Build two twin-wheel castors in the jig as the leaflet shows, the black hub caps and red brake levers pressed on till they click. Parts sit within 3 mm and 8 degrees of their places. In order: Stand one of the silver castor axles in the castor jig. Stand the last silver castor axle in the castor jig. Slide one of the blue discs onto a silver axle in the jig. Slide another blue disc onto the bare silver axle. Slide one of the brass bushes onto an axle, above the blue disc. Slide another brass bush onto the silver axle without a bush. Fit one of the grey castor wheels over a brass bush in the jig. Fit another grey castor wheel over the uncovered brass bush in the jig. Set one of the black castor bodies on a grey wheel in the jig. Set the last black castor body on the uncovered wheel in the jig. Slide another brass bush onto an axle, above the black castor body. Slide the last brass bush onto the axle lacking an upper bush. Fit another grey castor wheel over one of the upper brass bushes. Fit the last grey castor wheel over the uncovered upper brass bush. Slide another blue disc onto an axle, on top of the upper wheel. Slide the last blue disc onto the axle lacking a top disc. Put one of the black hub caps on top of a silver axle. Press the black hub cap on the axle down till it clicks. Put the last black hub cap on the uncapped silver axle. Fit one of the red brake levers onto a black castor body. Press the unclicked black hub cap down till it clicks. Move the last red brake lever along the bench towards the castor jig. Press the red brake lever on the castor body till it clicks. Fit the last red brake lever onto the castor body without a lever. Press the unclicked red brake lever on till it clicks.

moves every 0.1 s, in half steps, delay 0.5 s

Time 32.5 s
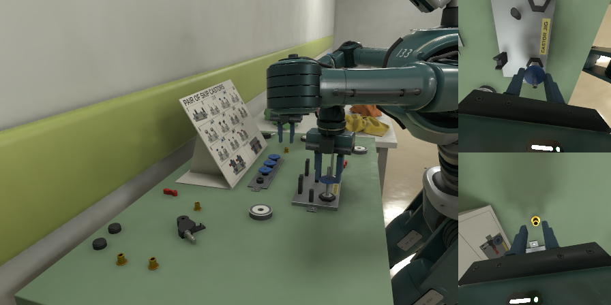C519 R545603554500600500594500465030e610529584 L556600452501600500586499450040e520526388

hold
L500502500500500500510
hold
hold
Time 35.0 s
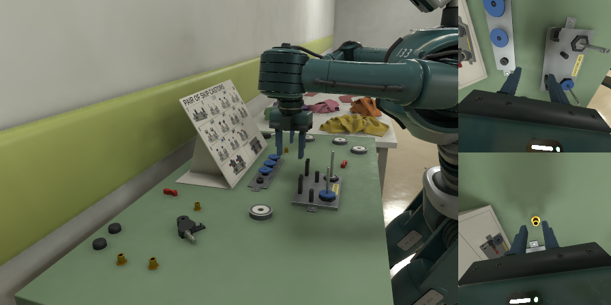C519 R545603554500600501594500465030e610529584 L535591481501600500586499450053e519522406

L486522517
hold
hold
hold
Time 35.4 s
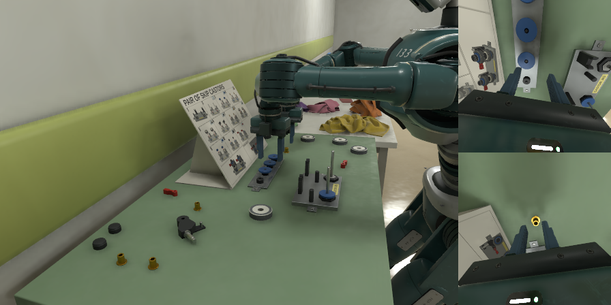C519 R545603554500600500594500465030e610529584 L523599496501600500586499450053e520528421

hold
hold
L500514500
L500526500
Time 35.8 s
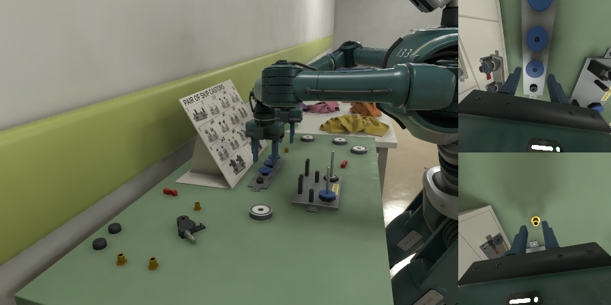C519 R545603554500600500594500465030e610529584 L520602500500600500586499450053e521531426

L502534501
L502528501
L500518500
hold
hold
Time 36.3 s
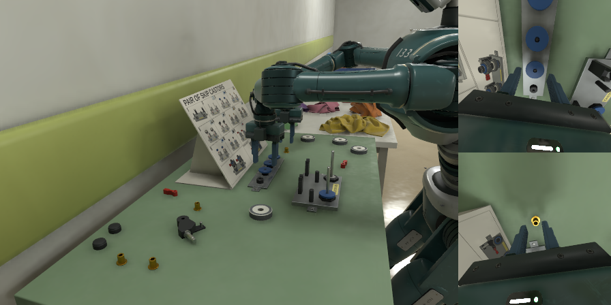C519 R545603554500600500594500465030e610529584 L520604499500600500586500450053e521532426

L502500501502500501460
L500500500502500501460
L500500500500500500460
L500500500500500500460
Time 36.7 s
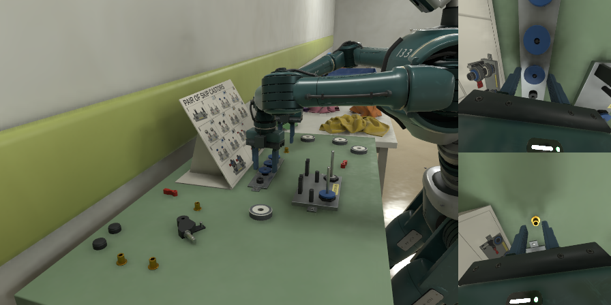C519 R545603554500600500594500465030e610529584 L521609500500600500586500450053e522535427

hold
hold
L500486500
L504472499
